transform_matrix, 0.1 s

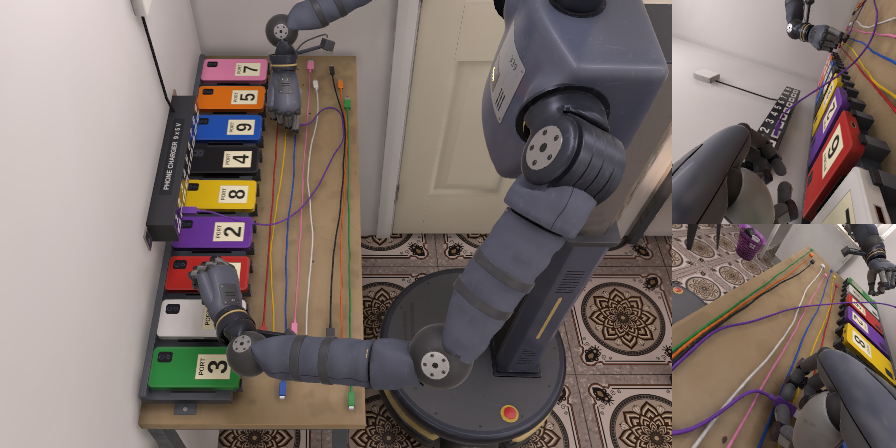R 499 -275 10, 0 0 -100, -9 100 0, 0, tips 18 36 107, 19 56 107, 7 45 63, -10 43 56, -22 42 51. L 631 195 80, 64 -42 -64, 2 85 -53, 1, tips 17 -35 106, 18 -58 108, 6 -43 74, -10 -40 66, -21 -39 59. Base. Camera 368 805 1144, 2 -58 -82, -100 -3 0
right matrix: -0.996 -0.087 0.001 0.499 -0.087 0.996 0.000 -0.275 -0.001 0.000 -1.000 0.010; gripper: 0.000; thumb: 0.018 0.036 0.107; index: 0.019 0.056 0.107; middle: 0.007 0.045 0.063; ring: -0.010 0.043 0.056; little: -0.022 0.042 0.051
left matrix: -0.765 0.020 0.643 0.631 -0.329 0.846 -0.418 0.195 -0.553 -0.532 -0.641 0.080; gripper: 0.001; thumb: 0.017 -0.035 0.106; index: 0.018 -0.058 0.108; middle: 0.006 -0.043 0.074; ring: -0.010 -0.040 0.066; little: -0.021 -0.039 0.059
base: 0.000 0.000 0.000

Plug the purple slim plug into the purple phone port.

right matrix: -0.996 -0.087 0.001 0.512 -0.087 0.996 0.000 -0.283 0.000 0.000 -1.000 0.012; thumb: 0.021 0.058 0.088; index: 0.022 0.040 0.098
left matrix: -0.765 0.020 0.643 0.631 -0.330 0.846 -0.419 0.195 -0.553 -0.532 -0.641 0.080; gripper: 0.000; middle: 0.006 -0.044 0.074
